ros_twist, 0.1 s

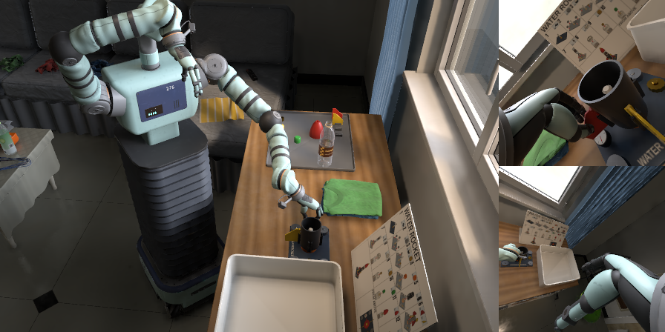R 405 -11 643, 0 0 -100, 100 0 0, 81, tips 13 -10 103, 18 89 104, 3 90 105. L 620 304 91, 6 3 -100, -65 -76 -6, 12, tips 13 -28 104, 17 -52 104, 3 -53 105. Base. Camera 1434 -440 1242, -66 40 -63, 53 85 -2

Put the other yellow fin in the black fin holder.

right_twist: {linear: {x: 0.000, y: 0.000, z: 0.000}, angular: {x: 0.00, y: 0.00, z: 0.00}}
right_gripper: {position: 0.081}
right_thumb: {thumb_x: 0.000, thumb_y: 0.000, thumb_z: 0.000}
right_index: {index_x: 0.000, index_y: 0.000, index_z: 0.000}
right_middle: {middle_x: 0.000, middle_y: 0.000, middle_z: 0.000}
left_twist: {linear: {x: 0.060, y: 0.092, z: 0.184}, angular: {x: 0.05, y: 0.08, z: 0.17}}
left_gripper: {position: 0.021}
left_thumb: {thumb_x: 0.000, thumb_y: 0.000, thumb_z: 0.000}
left_index: {index_x: 0.000, index_y: 0.000, index_z: 0.000}
left_middle: {middle_x: 0.000, middle_y: 0.000, middle_z: 0.000}
cmd_vel: {linear: {x: 0.000, y: 0.000}, angular: {z: 0.00}}
